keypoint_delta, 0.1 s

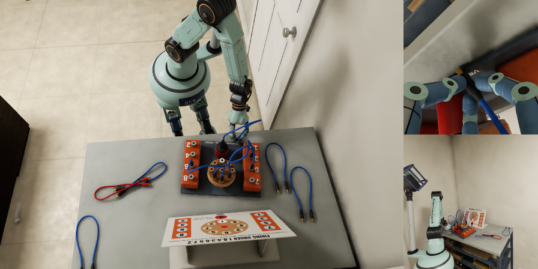R 152 1174 638, -3 86 -52, 44 -45 -78, 13, tips 0 -15 146, 13 7 146, -13 7 145. Base. Camera 1213, 0 87 49, 100 0 0

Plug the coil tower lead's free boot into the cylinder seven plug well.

R500500500506494489494506510t500508498i490495497m508496497 B500500500
